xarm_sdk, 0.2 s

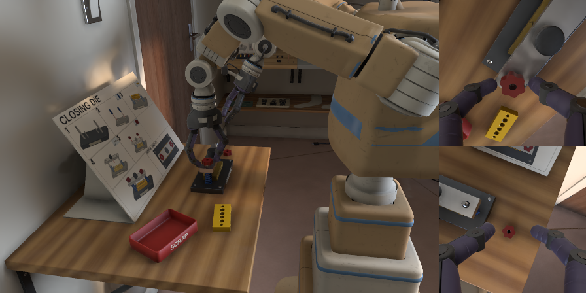R 417 -160 915, 47 18 -87, 35 -94 0, 40, tips 0 -28 146, 0 28 146. L 431 51 869, 0 1 -100, -79 -62 0, 36, tips 0 26 146, 0 -26 147. Base. Camera 211 862 1301, 20 -88 -43, -98 -20 -4
right.set_servo_cartesian([416.5, -159.5, 915.5, -179.8, -30.1, 20.4])
right.set_gripper_position(271)
right.move_thumb(0.0, -28.4, 146.1)
right.move_index(0.0, 28.5, 146.4)
left.set_servo_cartesian([430.5, 51.5, 868.7, -179.9, 0.3, -51.9])
left.set_gripper_position(240)
left.move_thumb(0.0, 26.5, 145.7)
left.move_index(0.0, -25.7, 146.7)
base.move(0.0, 0.0, 0.0)

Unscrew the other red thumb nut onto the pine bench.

right.set_servo_cartesian([416.5, -159.6, 915.4, -179.8, -30.1, 20.4])
right.set_gripper_position(269)
right.move_thumb(0.0, -28.2, 146.1)
right.move_index(0.0, 29.1, 146.4)
left.set_servo_cartesian([430.6, 51.6, 868.5, -179.9, 0.3, -51.6])
left.set_gripper_position(186)
left.move_thumb(0.0, 22.5, 145.7)
left.move_index(0.0, -20.7, 146.7)
base.move(0.2, 0.2, 0.0)
